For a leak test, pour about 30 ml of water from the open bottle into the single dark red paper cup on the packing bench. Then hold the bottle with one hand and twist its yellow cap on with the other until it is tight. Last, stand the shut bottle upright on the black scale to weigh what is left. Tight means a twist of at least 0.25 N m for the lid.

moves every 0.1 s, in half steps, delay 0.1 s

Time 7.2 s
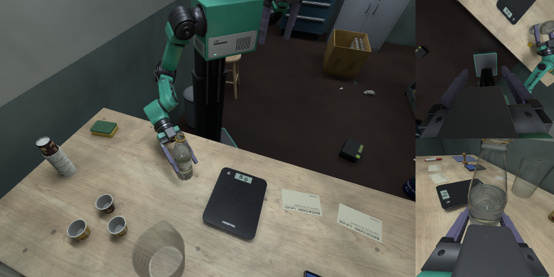C548 R481648356552538423417500444060e449632476 L547566416500600500408500460080e584525478

R501448503
R500438504500500500505
R500444504
R501460503e503502490
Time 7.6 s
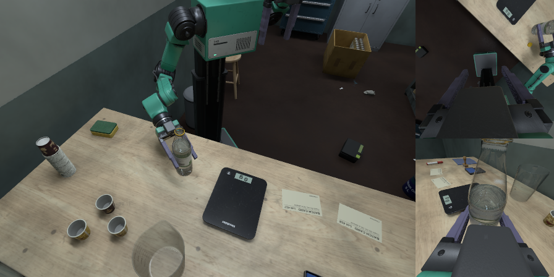C548 R481639356552538423417501444059e447632475 L547566416500600501408500460080e584525478

R501478503
hold
hold
hold
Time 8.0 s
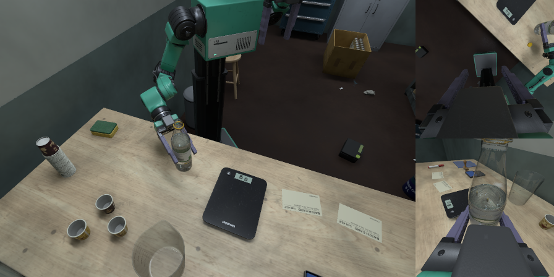C548 R481634356552538423417501444059e448632474 L547566416500600500408500460080e584525478

R491492496499506497500
R478490485501512494500
R463486471503520488500
R449484459504526487500
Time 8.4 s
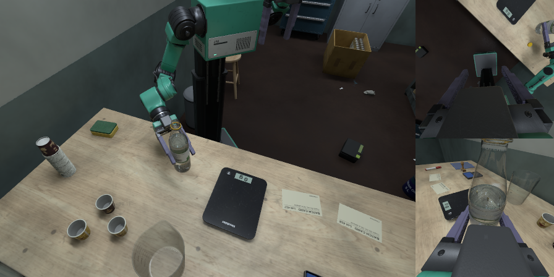C548 R479633354549537421415503448059e448632473 L547566416500600500408500460080e584525478

R442482456505530485500
R440482455506532483500
R440480455506534483500
R438480454505534485500
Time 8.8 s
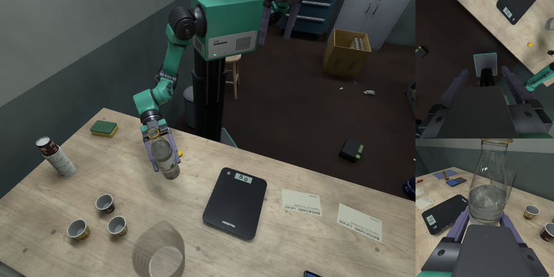C548 R467631344536536414407516467059e453634465 L547566416500600500408500460080e584525478

R437480456505534485500
R437480456504532482500
R437480456504532482500
R439482457506534483500
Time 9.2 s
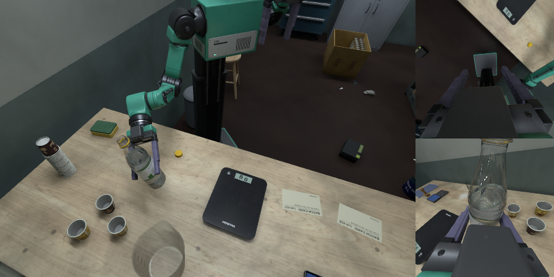C548 R453628333519536409405529492058e458633455 L547566416500600500408500460080e584525478

R446486460507532481500
R456494463504528478500
R474506472503522475500
R491516482502516472500
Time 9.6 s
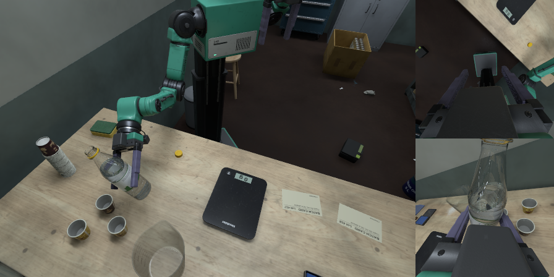C548 R441626323503539408411543515059e462630443 L547566416500600500408500460080e584525478

R509526491501508471500
R521534497499504470500
R526536502497502470500
R528534502497500470500
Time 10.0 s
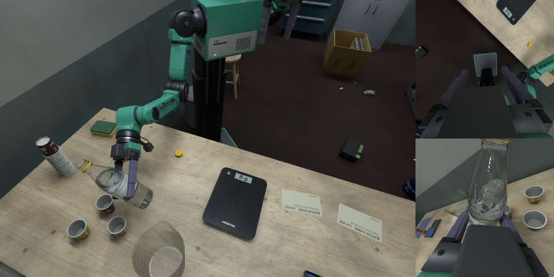C548 R441633319505539408424561522059e467629440 L547566416500600500408500460080e584525478

R525532503499498470500
R521528503500500473500
R518524504499500475500
R518522504497500474500
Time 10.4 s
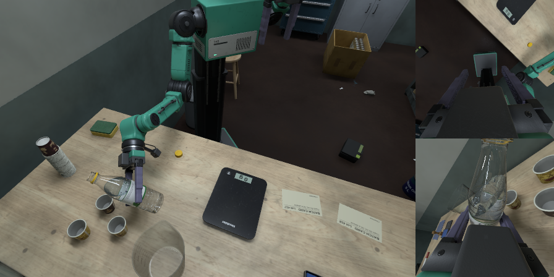C548 R446641319513536408439577521059e469630442 L547566416500600500408500460080e584525478

R518522504499500475500
R516520503498500477500
R514514503498500481500
R512510503500500487500
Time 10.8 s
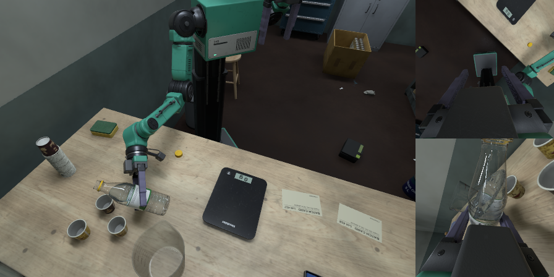C548 R450647319520531407455587520059e470630442 L547566416500600500408500460080e584525478

R505502503500500491500
hold
hold
hold
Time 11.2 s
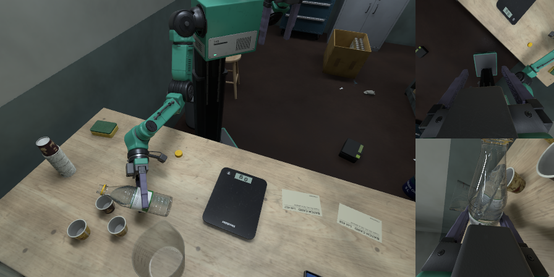C548 R451649319522529407461590520059e470630442 L547566416500600500408500460080e584525478

hold
hold
Le508512488
Le518524478
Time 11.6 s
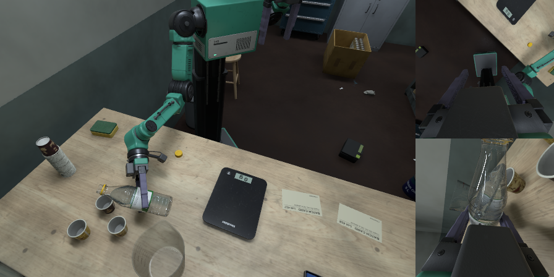C548 R451649319522530407461590520059e470630442 L547566416500600500408500460080e584525478

Le519530474
L501500503e517530475
L487502498496502500500e503518479
L468506493493504501500
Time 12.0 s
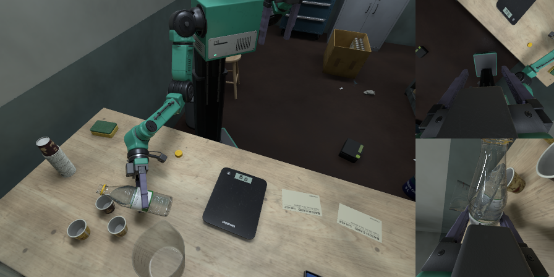C548 R451649319522530407461590520059e470630442 L547566416500600500408500460080e588530474

L444510483488508501500
L426514473485510499500
L412518466482512500500
L407520463479514501500e443502479
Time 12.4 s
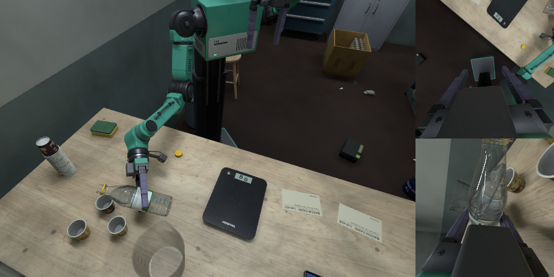C548 R451649319522530407461590520059e470630442 L536569411500600492406497465080e583531470

L405520462479514503500e441504480
L406518465479512503500e441514475
R505500504500498496500 L411516468479512501500
R505506503498498490500 L423514471481512502500
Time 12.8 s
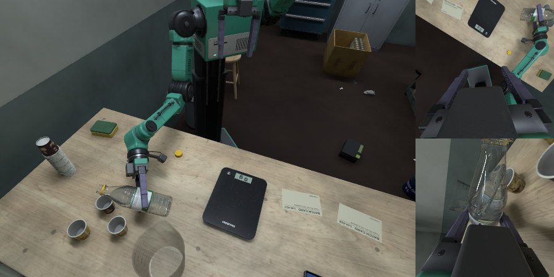C548 R451649319522530407461590520059e470630442 L515574403498598479404493475080e570533465

R505506503497498487500 L442510478486508502500
R505506503500500487500 L464506487490506502500
R507508504501500485500 L484502497
R509506504499500484500 L499498502
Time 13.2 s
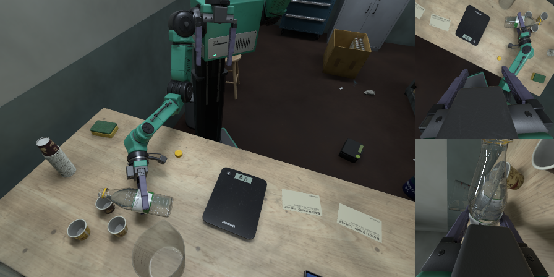C548 R452652318525527407469593519059e469630442 L501576397496595469402490482080e561535462

R506504505498500486500
R505500504498500486500
R503496504500500487500
R503496504499500488500
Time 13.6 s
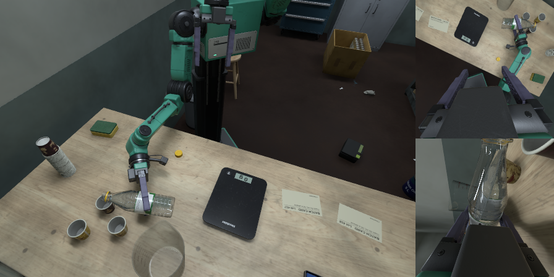C548 R453653319528523407480596518059e469630441 L501576397496595469402490483080e560536462

R501494503499500493500
R503494504
hold
hold
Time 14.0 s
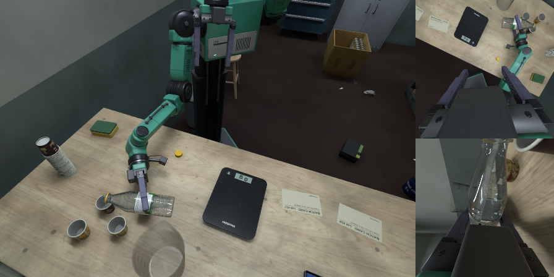C548 R453653318529522407486597518059e469629441 L501576397496595469402490483080e560536462

L502498505
hold
hold
hold
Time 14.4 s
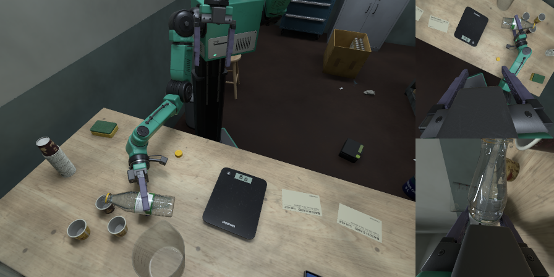C548 R453653318529522407485597518059e469629441 L501576397496595469402490483080e560536462

hold
hold
hold
L503496508
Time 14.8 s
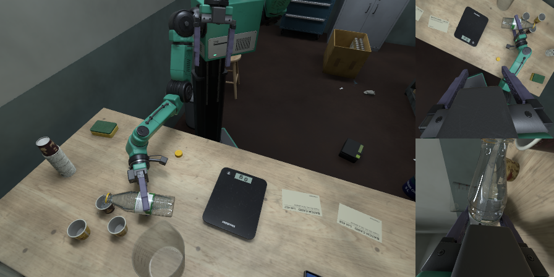C548 R453653318529522407485597518059e469629441 L501576397496595469402490483080e560536462

L505496509
hold
hold
hold
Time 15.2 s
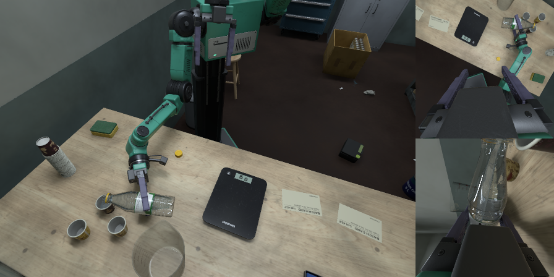C548 R453653319529522407485597518059e469629441 L501576397496595469402490483080e561535462

hold
hold
hold
L502498505
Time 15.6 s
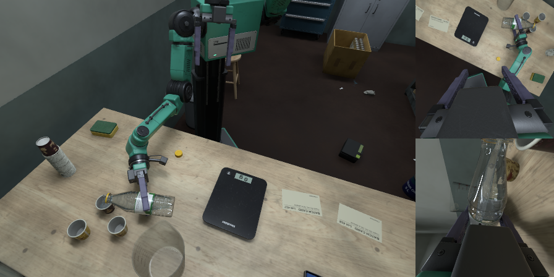C548 R453654318529522407485597518059e469629441 L501576397496595469402490483080e561535462

hold
hold
hold
hold
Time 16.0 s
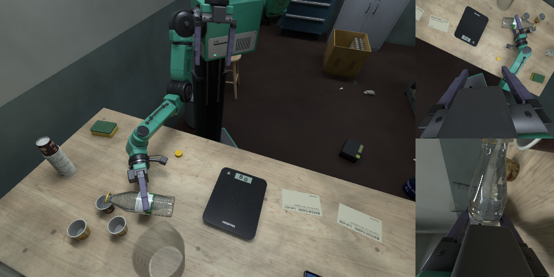C548 R453653319529522407485597518059e469629441 L501576397496595469402490483080e561535462

L502498505
hold
R498492504499500506500
R496490503500500518500 L501500503
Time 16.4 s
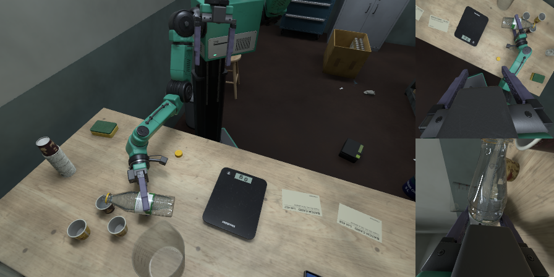C548 R453653318529522407485597518059e469629441 L501576397496595469402490483080e561535462

R494484504502500528500e508498497 L500500500498498499500
R491474505502500532500
R489462504501500534500 L502498505500500500500
R485456504500502536500
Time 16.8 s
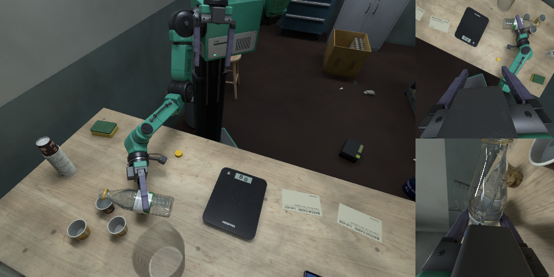C548 R452651319525528407468593519059e470630441 L501576397496595468402490482080e560535462

R480454504500502536500
R478456505500500536500
R477454506500500536500
R475452506502500537500
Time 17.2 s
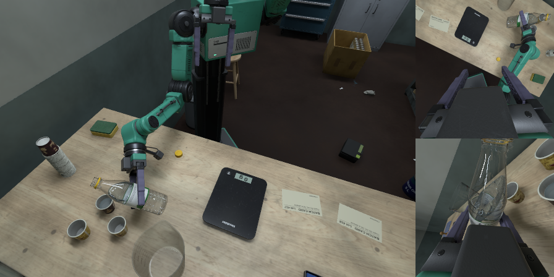C548 R447642319516535408444580521059e470630441 L501576397496595468402490482080e560535462

R473448505503500535500
R473444505500500536500
R480448510498496535500 L505504503496502500500
R490456515498490532500 L506514501491506500500
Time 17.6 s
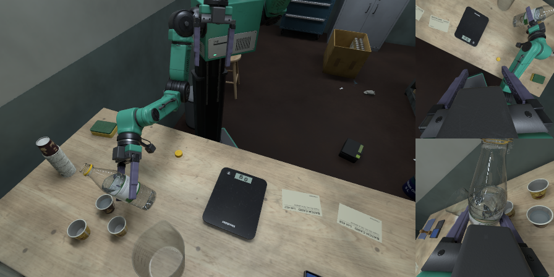C548 R441632319505539408424561522059e467629440 L501576397496595468402490482080e560535462

R513468524495482529500 L509526500487510500500
R534482530493474523500 L512534499479512501500e544494506
R549494535492470516500 L516540499478514500500e545494509
R558502540491468513500 L516540499479514501500
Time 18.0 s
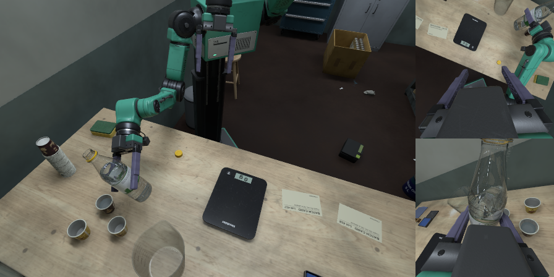C548 R443626323508538408410543510059e461630444 L502582396494591459401489490080e568535463

R563506540492466512500 L513540497479514501500
R561508539492466512500 L513540497478514500500
R561508539492466512500 L512540499478514500500
R562508542493464510500 L512540499479514501500
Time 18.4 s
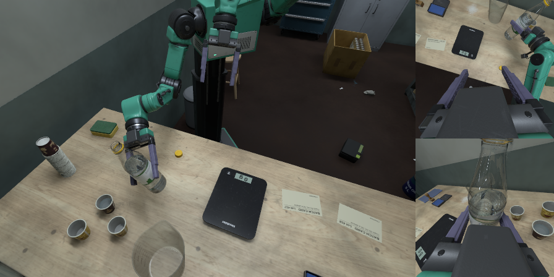C548 R456628331527534410407533485059e456632453 L505592394489583446401488502080e577535464

R561506543493464510500 L512538499479514501500
R559506542492466512500 L512540499479514501500e524510501
R560508541492466512500 L512540499479514501500
R560508541492466512500e486496511 L513538497478514500500
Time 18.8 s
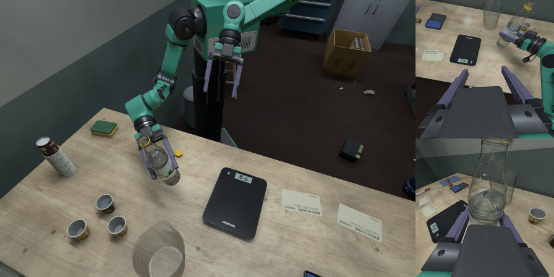C548 R469630340546533418412524460059e450632460 L507601393482574435402489515080e583536465

R559508542493466510500 L511540496478514500500
R558508544493466510500 L508544497478514500500
R558508544492466512500 L504546497479514503500
R558510544492466512500 L503548495479514501500
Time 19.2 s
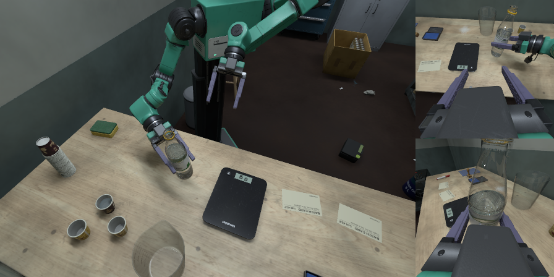C548 R482633348563534430423513437059e447631463 L509611392474563427404492526080e588545462

R558508544492466512500 L501550494480514499500e514564480
R557510543492466512500 L496550494482512500500e509564482
R550522540494472508500 L494550495481512502500e505566485
R540538531496482505500 L494550495484512501500e503568488
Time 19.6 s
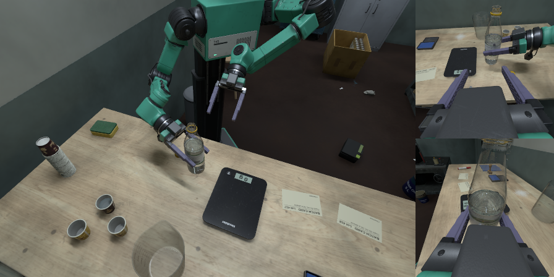C548 R495636357576536446441503419059e444630463 L509622390467552421407496536080e592559457

R529542523498492504500 L495544496487510500500e504562493
R517534515 L497536496488508501500e502550496
R509526509 L497522501491506500500
R504518506 L499508502496502500500
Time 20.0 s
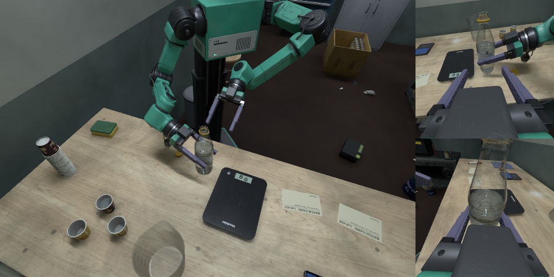C548 R501645362579538452448500415059e446631465 L508633389461544419410500543080e593572455

R500508504 L501500503
hold
hold
R501498503
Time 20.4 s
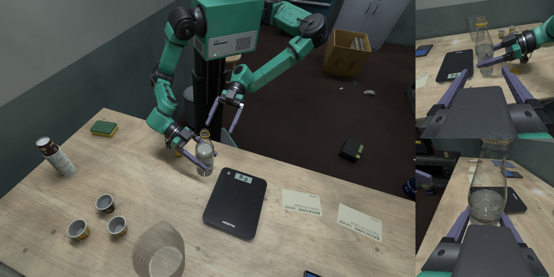C548 R502648362579537452448500415059e446631465 L507634389460542419410500544080e593573455

hold
hold
hold
L500496500
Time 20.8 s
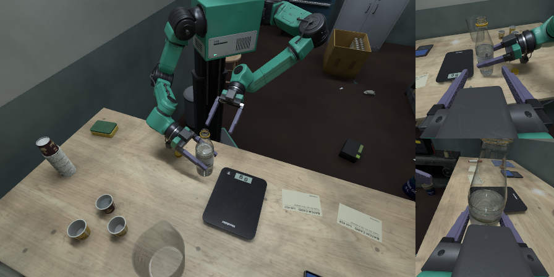C548 R502648362579538452448500415059e446631465 L508634389460542419410500544080e593573455

L501496498
hold
hold
R501498503500500500522
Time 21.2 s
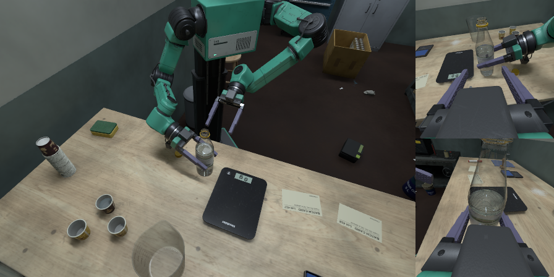C548 R502648362579538452448500415058e446631465 L508634388460542419410500544080e593573455

R501500503
hold
hold
hold
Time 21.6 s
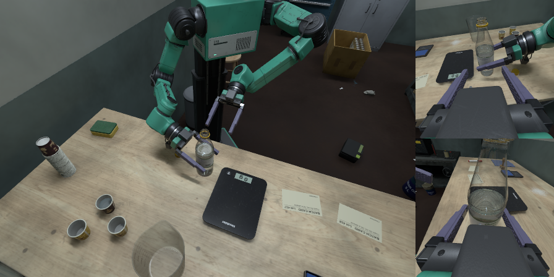C548 R502648362579538452448500415080e446631465 L508634388460542419410500544080e593573455

R492496507
R480494514
R463490526499498502500
R447486536501498503500
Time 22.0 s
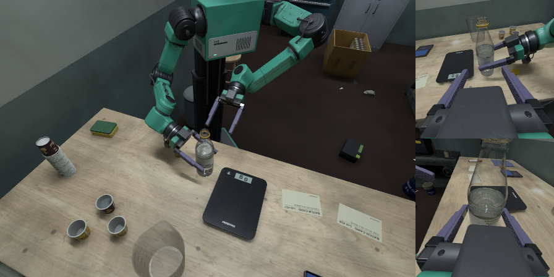C548 R500648363579538452448500415080e445631467 L508634388460542419410500544080e593573455

R443482539504496511500
R446476538507494521496
R456476532511492528500 L501498503
R465482525512492530500
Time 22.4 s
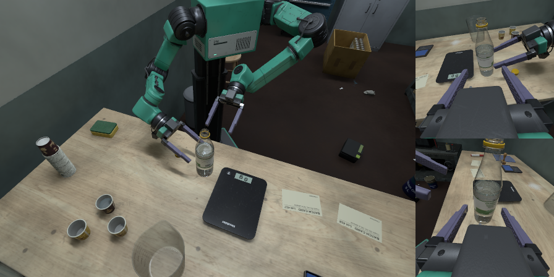C548 R488644371577546455450498413080e439627472 L507633388460542419410500544080e593573455

R474492521513490533496
R480504517513490533500
R484510514512490530496
R486514515512490530500
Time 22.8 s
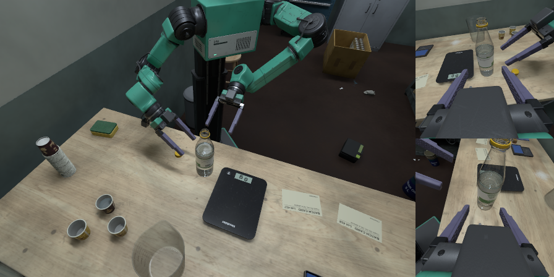C548 R481643375566567465457495410072e431621468 L507634388460542419410500544080e593573455

R486516515513492533496 L496502494
R486514515511492532500 L491508482
R486514515512492530496 L483518467
R486514515512490530500 L475526455
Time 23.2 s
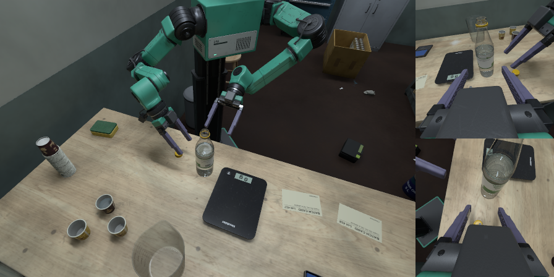C548 R478646378550583476464494407064e425614462 L506635386460542419410500544080e592574455

R485514513511490532496 L471530446e456530485
R484514514513492533500 L469530445e451530487
R484512514514492531496e492464458 L470528447e455542491
R484510514512492530500 L474526449e460554500
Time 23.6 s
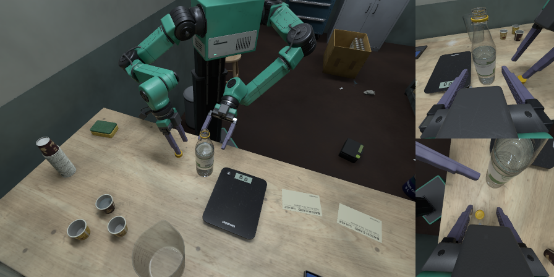C548 R474650380529595487472495404056e422606453 L500641374460542419410500544080e582581451

R484510514510492529500 L477522455e462550504
R484508514511492528500 L482516464e464542505
R488506512509494522500 L485512472e467532504
R491502509505496516500 L487508476e471528506
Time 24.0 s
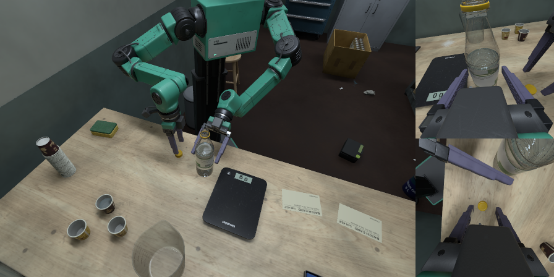C548 R471653383508600497478498402052e421598445 L495646364460542419410500544080e574592451

R495502506503496508500 L492504485e478520505
R500500504501498503500 Le489510504
L501498503500500500500
L503498504502500501496
